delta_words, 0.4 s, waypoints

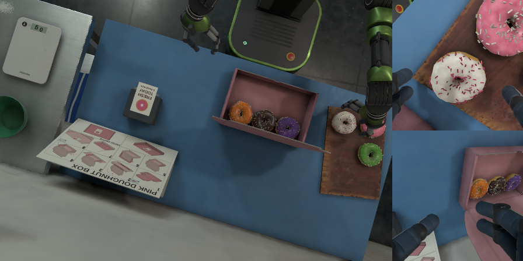R 31 1145 317, 28 83 -48, 93 -37 -10, 43, tips 0 -30 145, 12 29 147, -12 29 146. L 599 1293 85, -5 100 -2, 47 1 -88, 105, tips 0 62 146, 12 -60 146, -12 -60 147. Base. Camera 1377, 0 100 3, 100 0 0

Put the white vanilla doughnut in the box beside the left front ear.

R right 0 open 1t500500500i500500500m500500500 L right 4 tipaway 0 open 1t500500500i500500500m500500500 B500500500
